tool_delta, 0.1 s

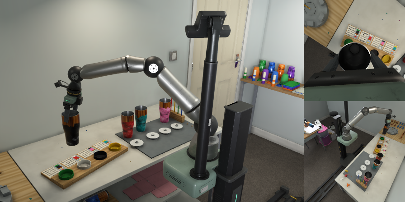R -389 635 1342, -21 98 3, 18 0 98, 85. Base. Camera 986, 1 38 93, 100 -2 0

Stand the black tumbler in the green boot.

R513461524500500499490
